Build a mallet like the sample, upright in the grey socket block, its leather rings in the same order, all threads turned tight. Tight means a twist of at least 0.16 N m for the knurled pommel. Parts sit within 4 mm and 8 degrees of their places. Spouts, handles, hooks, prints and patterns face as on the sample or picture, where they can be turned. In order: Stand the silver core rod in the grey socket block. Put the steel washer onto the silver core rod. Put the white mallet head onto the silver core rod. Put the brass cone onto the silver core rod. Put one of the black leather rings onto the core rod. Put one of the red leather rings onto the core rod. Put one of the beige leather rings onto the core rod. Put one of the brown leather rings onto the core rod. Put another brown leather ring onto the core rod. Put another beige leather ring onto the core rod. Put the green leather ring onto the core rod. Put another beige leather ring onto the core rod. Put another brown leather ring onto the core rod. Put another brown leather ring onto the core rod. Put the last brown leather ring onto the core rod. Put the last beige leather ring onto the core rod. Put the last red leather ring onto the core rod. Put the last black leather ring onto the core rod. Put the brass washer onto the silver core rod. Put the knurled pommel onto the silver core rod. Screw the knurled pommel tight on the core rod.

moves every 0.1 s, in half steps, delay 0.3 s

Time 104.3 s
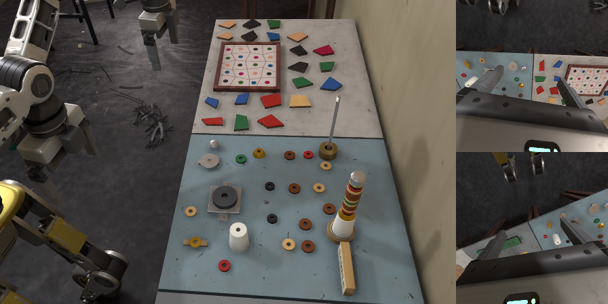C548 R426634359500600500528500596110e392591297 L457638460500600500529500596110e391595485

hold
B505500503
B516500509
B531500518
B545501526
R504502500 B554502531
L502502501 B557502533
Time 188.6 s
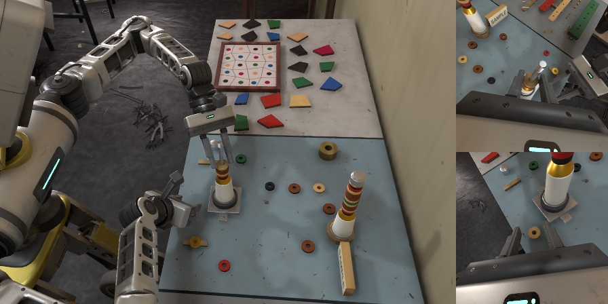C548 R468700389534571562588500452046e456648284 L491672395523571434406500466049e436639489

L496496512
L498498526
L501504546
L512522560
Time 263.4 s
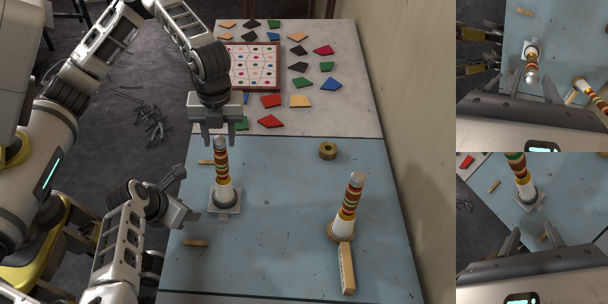C548 R471684373537582544576500436050e453625278 L490655396501600500600499493037e453596458

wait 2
L500502500500508500500
L500502500500546500500
L500502500500588500500
L500502500500606500500
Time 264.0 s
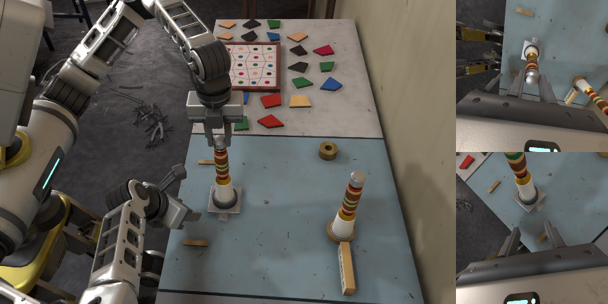C548 R471684373537582544576500436050e453625278 L490655396500600500600500493028e453596458

L500502500500610500500
L500502500500612500500e509518505
L502502501500612500500
L500502500500610500500
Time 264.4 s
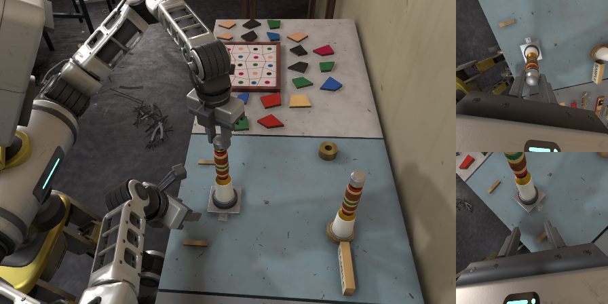C548 R471684373537582544576500436050e453625278 L490655396500600500576500435028e455600459

L500502500500610500500
L500502500500612500500e508516502
L500502500500612500500
L500502500501612498500
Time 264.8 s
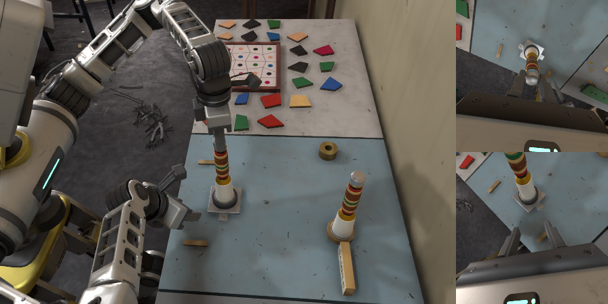C548 R471684373537582544576500436050e452625278 L490655396500600500493500400028e457606460

L500502500500612500500
L502502501500612500500e506514501
L502502501500610500500
L500502500501610498500
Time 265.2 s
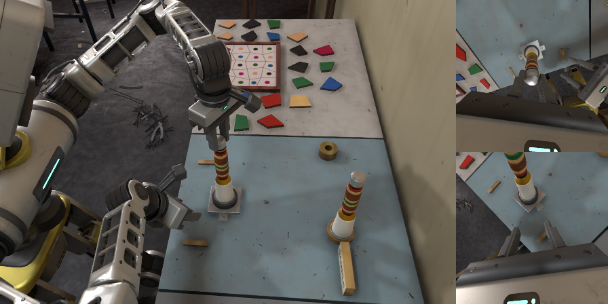C548 R471684373537582544576500436050e452625278 L490655396500600500428500430028e459608461

L500502500501612498500
L500502500498612499500e504510500
L502502501498612499500
L501502498500612500500
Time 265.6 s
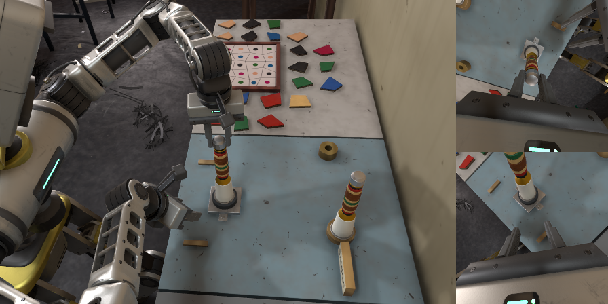C548 R471684373537582544576500436050e452625278 L490655396500600500400500506028e460612461

L501502498500610500500
L501502498498610499500
L500502500498612499500e504512502
L500502500498612499500
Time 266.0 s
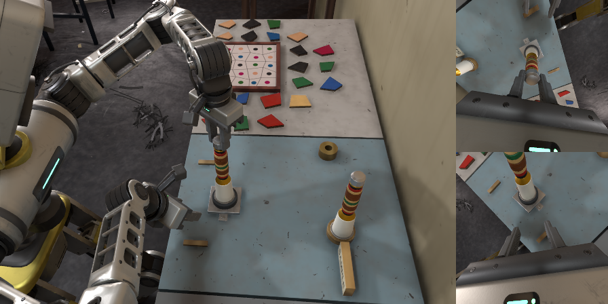C548 R471684373537582544576500436050e453625278 L490655396500600501445499584028e462616461

L500502500498612499500
L501502498500612500500
L501502498500604500500e504508497
L500502500500564500500
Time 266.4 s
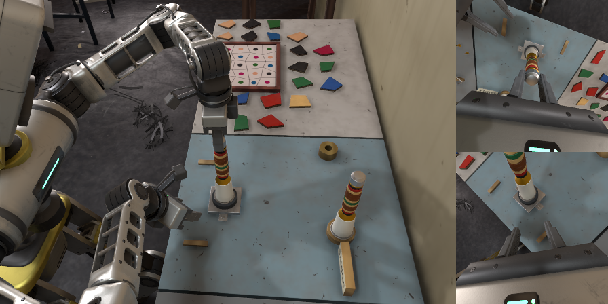C548 R471684373537582544576500436050e453625278 L490655396500600500515500599028e463618461

L500502500497524501500
hold
L500502500500500500500
hold
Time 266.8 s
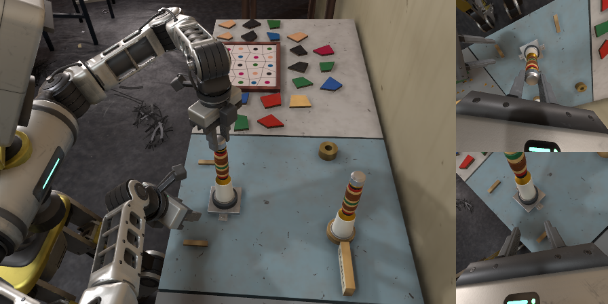C548 R471684373537582544576500436050e453625278 L490655396500600500568499574028e464620460

hold
L500502500499498502515
hold
hold
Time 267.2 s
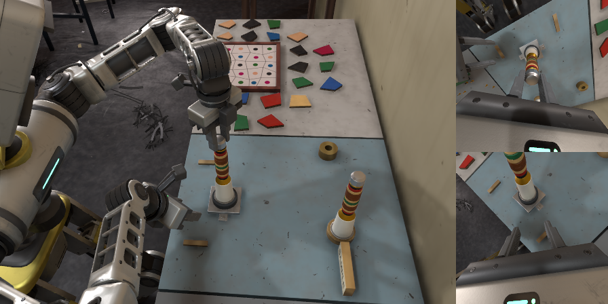C548 R471684373537582544576500436050e453625278 L490655396500600500569499573028e464620460

hold
L500500500500492500500
L500500500500454500500
L500500500501414498500
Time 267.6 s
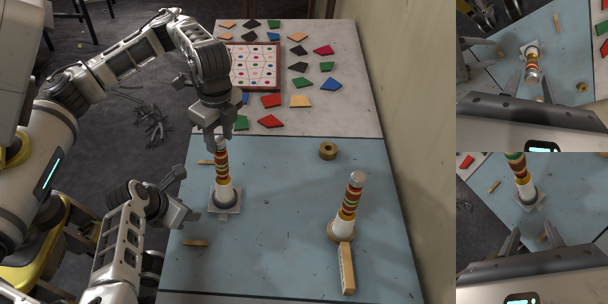C548 R471684373537582544576500436050e453625278 L490655396500600500568500573043e464620460

L500498500501394498500
L500498500500388500500e495486502
L500500500499388502500
L500500500500388500500
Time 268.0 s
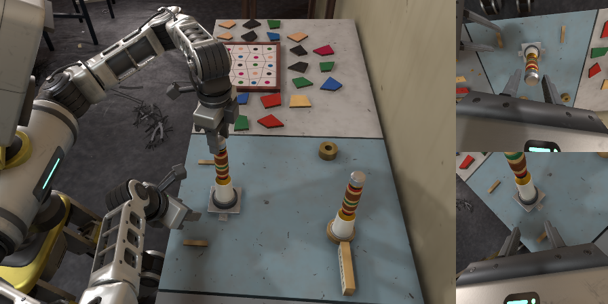C548 R471684373537582544576500436050e453625278 L490655396500600500531500595043e463619461

L500500500500388500500e493482501
L501500498500390500500
L500500500500390500500
L500500500500388500500
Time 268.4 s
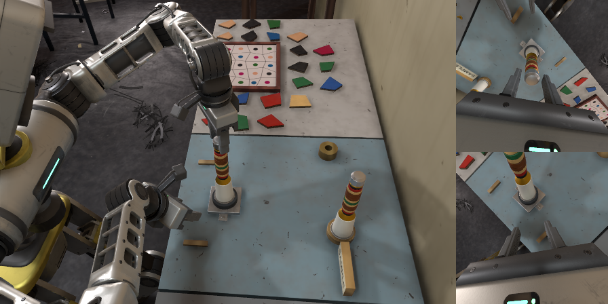C548 R471684373537582544576500436050e453625278 L490655396500600500450500587043e463617461

L500500500500388500500e492484503
L500500500500388500500
L500500500500390500500
L500500500500390500500e491480500
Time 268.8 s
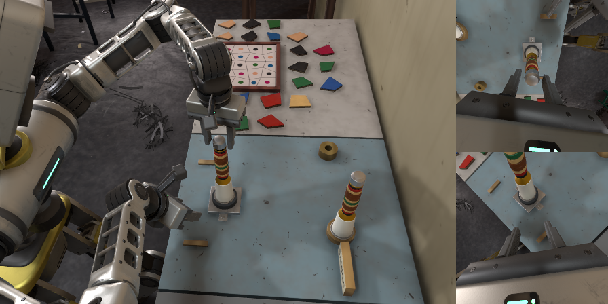C548 R471684373537582544576500436050e453625278 L490655396500600500401500512043e461613461

L500500500500388500500
L498498499500388500500
L500500500500388500500
L500500500500388500500e490480497
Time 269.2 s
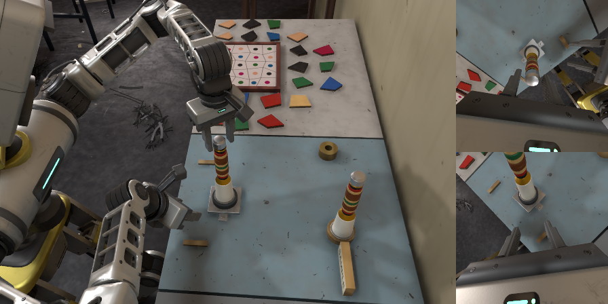C548 R471684373537582544576500436050e453625278 L490655396500600500418500443043e460610461

L500500500500390500500
L500500500500390500500
L500500500500388500500
L500500500500388500500e490476493
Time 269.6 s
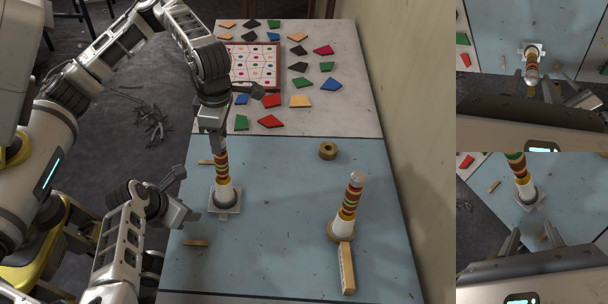C548 R471684373537582544576500436050e453625278 L490655396500600500487500401043e458606461

L500500500500390500500
L500500500500390500500
L500500500500388500500
L500498500499396502500e488476489
